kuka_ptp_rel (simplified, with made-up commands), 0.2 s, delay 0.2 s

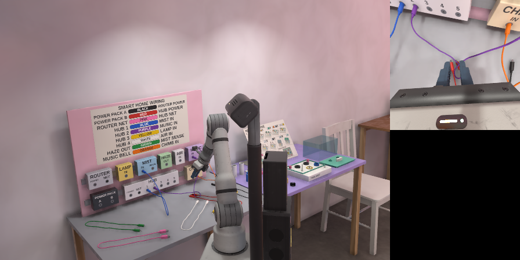R joints 68 21 109 46 35 -82, 355 -497 896, 52 -20 -83, -36 -93 0, 18. Torso joints 361. Base. Camera -231 1455 1691, 27 -93 -25, -96 -26 -6

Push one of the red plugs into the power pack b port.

PTP_REL {A1 -0.35, A2 2.61, A3 1.26, A4 6.54, A5 -0.74, A6 -8.54}
